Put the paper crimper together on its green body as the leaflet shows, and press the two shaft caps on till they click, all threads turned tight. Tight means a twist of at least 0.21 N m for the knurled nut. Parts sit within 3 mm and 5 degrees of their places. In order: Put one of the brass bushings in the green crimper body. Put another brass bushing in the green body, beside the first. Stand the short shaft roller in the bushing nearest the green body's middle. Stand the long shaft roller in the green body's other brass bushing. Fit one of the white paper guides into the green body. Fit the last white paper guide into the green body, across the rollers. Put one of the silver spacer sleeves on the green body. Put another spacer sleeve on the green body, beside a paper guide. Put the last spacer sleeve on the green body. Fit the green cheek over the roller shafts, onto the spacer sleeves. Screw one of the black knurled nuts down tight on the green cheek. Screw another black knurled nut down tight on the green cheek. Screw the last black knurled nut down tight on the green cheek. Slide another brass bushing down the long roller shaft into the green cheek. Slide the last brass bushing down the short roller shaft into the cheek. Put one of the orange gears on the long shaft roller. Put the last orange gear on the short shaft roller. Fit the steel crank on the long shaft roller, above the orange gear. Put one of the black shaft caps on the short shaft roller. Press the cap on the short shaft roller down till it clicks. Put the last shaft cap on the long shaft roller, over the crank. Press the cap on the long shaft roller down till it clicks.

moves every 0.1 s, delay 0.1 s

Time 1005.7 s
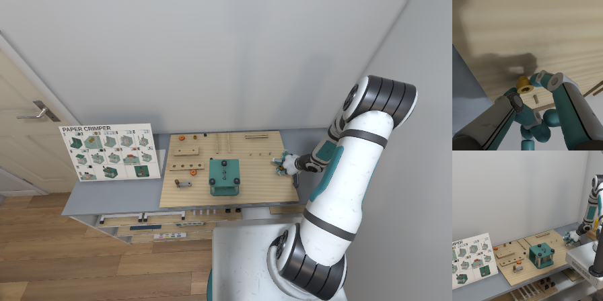C554 R576715380469584544447447566039t500528600i518495649m516522608r484522609l481495649e581565325

R500501499
R500503499
R500504499
R500503499
R500501500
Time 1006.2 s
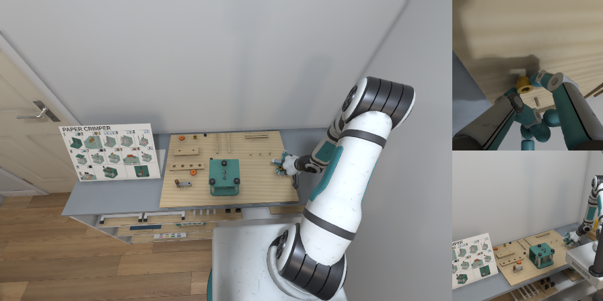C554 R576717380469584544447447566039t500528600i518495649m516522608r484522609l481495649e581566325

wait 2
Rt500500499i503499500l497499500
hold
Rt500500501i503499500l497499500
Rt500500501i503499500l497499500
Ri503498500l497498500
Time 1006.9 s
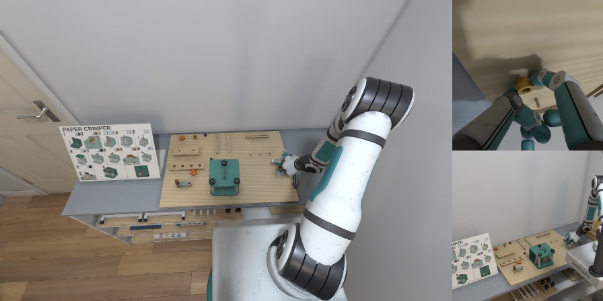C554 R576717380469584544447447566039t500528600i521494649m516522608r484522609l478494649e581567326

Ri503498500l497498500
Rt500500498i503498500l497498500
Ri503499500l497499500
Ri503499500l497499500
Ri503499500l497499500
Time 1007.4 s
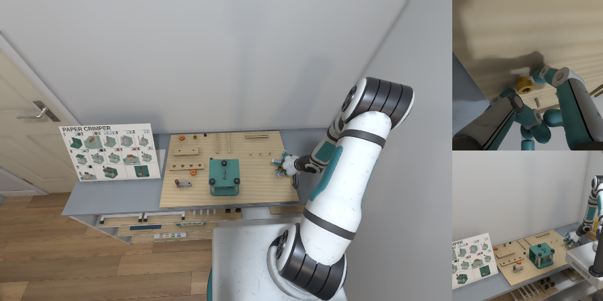C554 R576717380469584544447447566039t500528598i525492649m516522608r484522609l475492649e581566326

Ri503499500l497499500
Rt500500501i503499499l498499499
R500498498t500500502i502499499
R502492495i500500499l500500499
R505486492i499500499l501501499
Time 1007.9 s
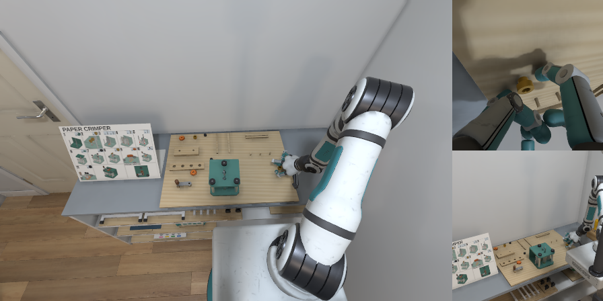C554 R576717380469584544447447566039t500528599i528491648m516522608r484522609l472491648e581566325

R506483490
R506483491t500500498
R503489494l501500499
hold
hold
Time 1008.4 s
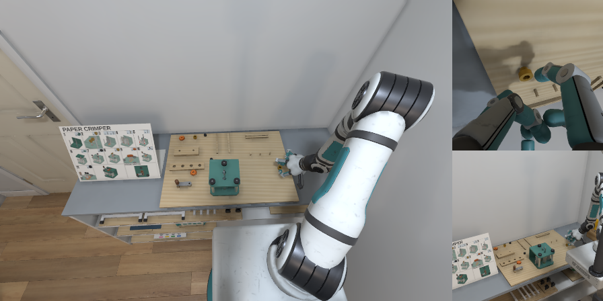C554 R578709376469584544447446566039t500528598i528491647m516522608r484522609l473491647e581560320

hold
R499492500495502497500t500500501
R498485502490503495500t500500502
R496483504488504494500
R497487504489504494500
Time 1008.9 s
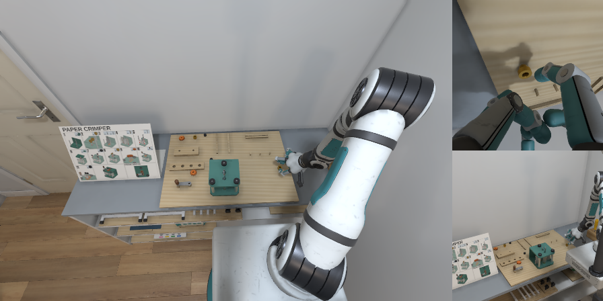C554 R578707376473588538447453571039t500528599i528491647m516522608r484522609l473491646e577557319

R498491503490504494500
R498493502490504495500t500500498
R498492503490504495500
R498492503490504495500
R497492503491504495500
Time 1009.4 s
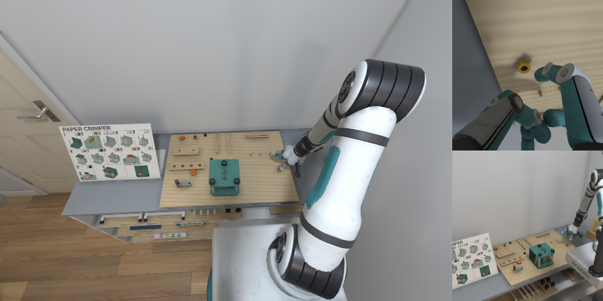C554 R577702378485596522448473581039t500528598i528491647m516522608r484522609l473491646e569552318

R497494502490505494500
R498497503488506492500t500500501
R498499504487505491500t500500502
R499499502492503494500
hold
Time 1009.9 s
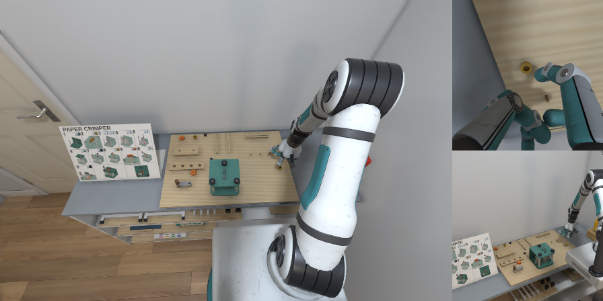C554 R576700380499600501454499589039t500528599i528491647m516522608r484522609l473491646e562554321

hold
Rt500500498
Rt500499500i501500500m500500501r500500501l499499501
Rt500488519i514496504m502504513r497504513l485495505
Rt500459544i534489505m513518532r487518532l455485504
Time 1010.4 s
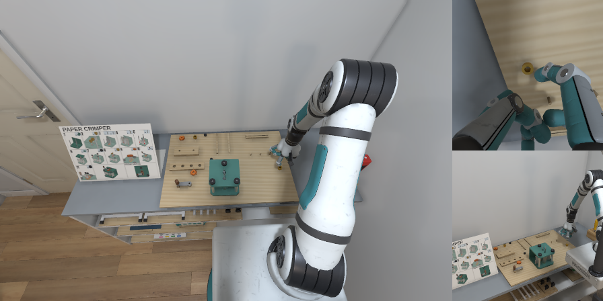C554 R576700380500600500455500589039t500527600i528491647m516522609r484522610l472491647e562554321

Rt500415549i569477491m528539537r471539536l434479493
Rt500405528i565479484m533545523r467545523l433478479
Rt500430506i549484479l455486479
Rt500463495
Rt500483495i511497491m504505499r497505499l491497492
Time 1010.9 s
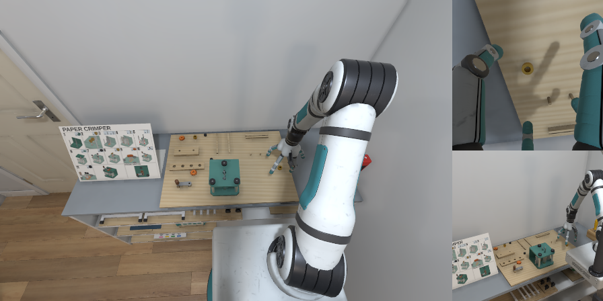C554 R576700380500600500455500589144t500427651i602467638m549568648r451568648l396466637e562554321

Rl497499497
Rt500503499m499498500r501499500
Rt500509500i501499499m496494500r503495500
Rt500512500m494492500r505493500
Rt500509499m494492499r505492499
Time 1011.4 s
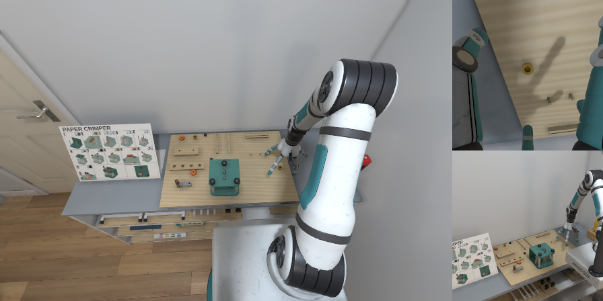C554 R576700380500600500455500589155t500417647i613464629m550569647r449571647l390464632e562554321

Rt500506499m494492499r506492499
Rt500504500m494492500r506492500
Rt500504500m494492500r506492500
Rt500505500m494491500r506491500
Rt500507500m493491500r506491500
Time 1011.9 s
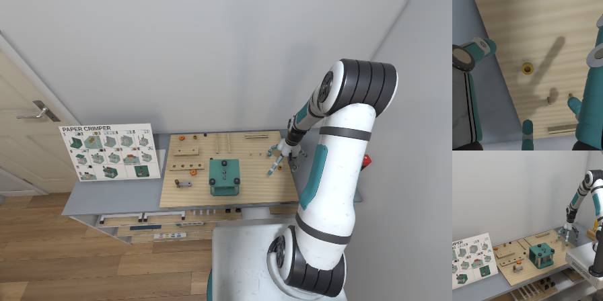C554 R576700380500600500455500589126t500428647i613463629m541557646r458558647l390464632e562554321

Rt500507500m493491500r507491500
Rt500508500m493490500r507491500
Rt500507500m493490500r507490500
Rt500508500m493490500r507490500
Rt500508500m493491500r507490500
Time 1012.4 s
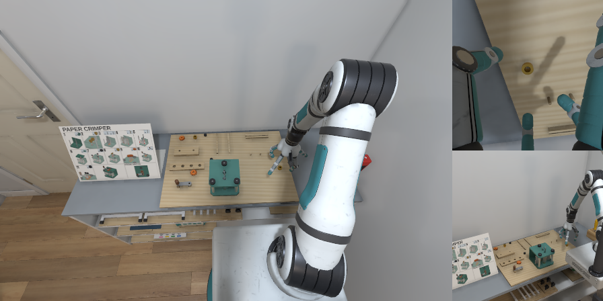C554 R576700380500600500455500589093t500440647i613463629m530541646r469543647l390464632e562554321

Rt500509500m493491500r507491500
Rt500509500m493490500r507491500
Rt500510500m493490500r507491500
Rt500511500m493490500r507490500
Rt500511500m497496500r503495500
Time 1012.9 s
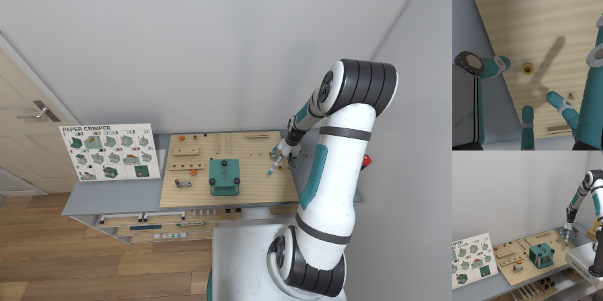C554 R576700380500600500455500589064t500453647i613463629m521528647r478530647l390464632e562554321

Rt500511500m497496500r503495500
Rt500511500m499498500r502497500
Rt500503500
Rt500504498i499501501m497496498r504495498l498499498
Rt500502500i500501500m500499500r501499500l497499497
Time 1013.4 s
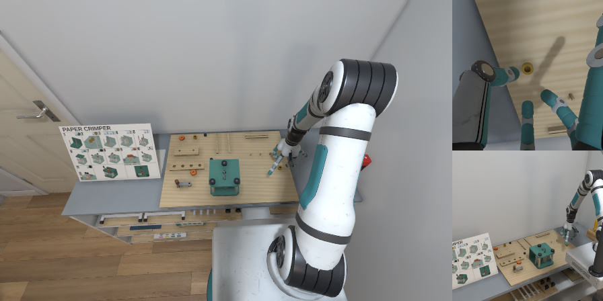C554 R576700380500600500455500589042t500469647i613463629m516522647r483523647l390464632e562554321

Rt500501500i501500499m500499500r501499500
Rt500505498i499500501m498497498r502497498l499500499
Rt500501500i501499499m500501500r499501500l497499497
Rm500501500r500500499l497499497
Rt500504499i499500501m498498499r502497499l499499499
Rt500510496i495502505m495493497r505493497l503501502
Rt500511495i492503507m494492496r506492496l506502505
